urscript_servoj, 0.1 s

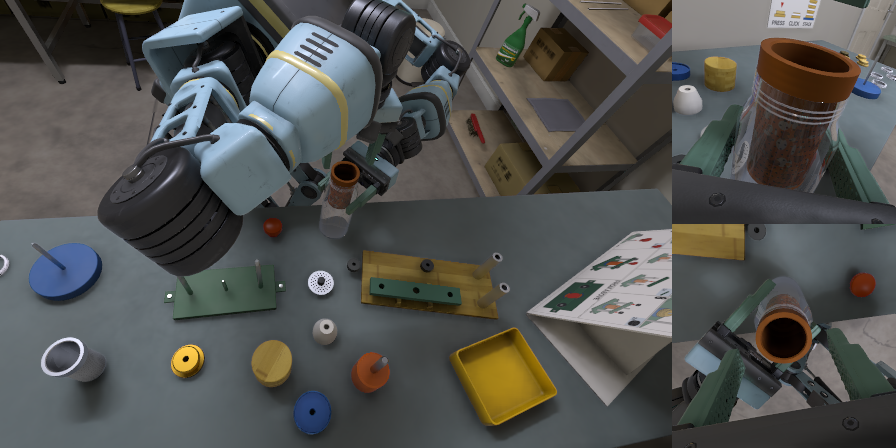R joints 146 63 -81 138 -60 102 -50, 321 -248 227, 0 -1 -100, -78 -63 1, 69. L joints 104 4 -93 101 -54 14 -56, 316 -256 126, -32 -94 -15, -95 32 0, 66. Torso joints 329. Base. Camera 426 -653 638, -14 54 -83, 90 42 13
servoj([2.5506, 1.0949, -1.4089, 2.4018, -1.0392, 1.7831, -0.8703]) # right
rq_move(94) # right
servoj([1.8087, 0.0741, -1.6292, 1.7604, -0.9376, 0.2384, -0.9855]) # left
rq_move(102) # left
set_torso([0.329])
set_base([0.000, 0.000, 0.0000])

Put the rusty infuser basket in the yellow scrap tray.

servoj([2.5529, 1.0912, -1.4170, 2.4092, -1.0415, 1.7739, -0.8802]) # right
servoj([1.8045, 0.0747, -1.6269, 1.7596, -0.9378, 0.2400, -0.9887]) # left
rq_move(127) # left
